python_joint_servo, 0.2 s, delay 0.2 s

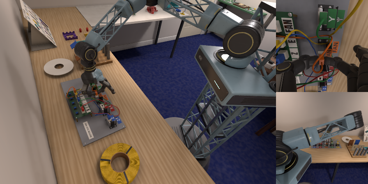R joints 43 79 59 94 109 -61 15, 723 -40 72, -12 7 -99, -89 -44 8, 7, tips 0 -18 157, 30 94 176, 0 12 159, -30 95 176. Torso joints 665. Base. Camera 600 590 762, -14 -68 -72, -99 7 12
arm.servo_j([0.757, 1.382, 1.035, 1.649, 1.898, -1.069, 0.261])
arm.gripper.move(0.007)
arm.move_thumb(0.000, -0.018, 0.157)
arm.move_index(0.030, 0.094, 0.176)
arm.move_middle(0.000, 0.012, 0.159)
arm.move_ring(-0.030, 0.095, 0.176)
torso.move(0.665)
base.move(0.000, 0.000, 0.000)

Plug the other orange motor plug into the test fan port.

arm.servo_j([0.758, 1.375, 1.039, 1.651, 1.904, -1.074, 0.261])
arm.gripper.move(0.020)
arm.move_thumb(0.000, -0.026, 0.157)
arm.move_index(0.030, 0.104, 0.171)
arm.move_middle(0.000, 0.022, 0.160)
arm.move_ring(-0.030, 0.105, 0.171)
base.move(0.000, 0.000, 0.001)
